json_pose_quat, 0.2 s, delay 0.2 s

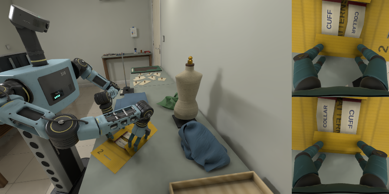R 516 -45 34, -22 9 -97, 39 92 0, 80, tips 19 -48 131, 19 48 131, -19 48 131, -19 -48 131. L 364 17 34, 22 -10 -97, -38 -92 0, 80, tips 18 48 131, 19 -48 131, -19 -48 131, -19 48 131. Base. Camera 676 -552 564, -18 87 -45, 98 17 -6
{"right": {"position": [0.516, -0.045, 0.034], "rotation": [0.119, -0.195, -0.973, -0.024], "gripper": 0.080, "thumb": [0.019, -0.048, 0.131], "index": [0.019, 0.048, 0.131], "middle": [-0.019, 0.048, 0.131], "ring": [-0.019, -0.048, 0.131]}, "left": {"position": [0.364, 0.017, 0.034], "rotation": [0.026, 0.974, -0.193, 0.118], "gripper": 0.080, "thumb": [0.018, 0.048, 0.131], "index": [0.019, -0.048, 0.131], "middle": [-0.019, -0.048, 0.131], "ring": [-0.019, 0.048, 0.131]}, "base": [0.000, 0.000, 0.000]}

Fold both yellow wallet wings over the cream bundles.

{"right": {"position": [0.512, -0.053, 0.034], "rotation": [0.118, -0.238, -0.964, -0.029], "gripper": 0.093, "thumb": [0.019, -0.056, 0.131], "index": [0.019, 0.058, 0.131], "middle": [-0.019, 0.057, 0.131], "ring": [-0.019, -0.056, 0.131]}, "left": {"position": [0.366, 0.022, 0.035], "rotation": [0.029, 0.964, -0.236, 0.119], "gripper": 0.091, "thumb": [0.018, 0.056, 0.131], "index": [0.019, -0.056, 0.131], "middle": [-0.019, -0.056, 0.131], "ring": [-0.019, 0.058, 0.130]}}
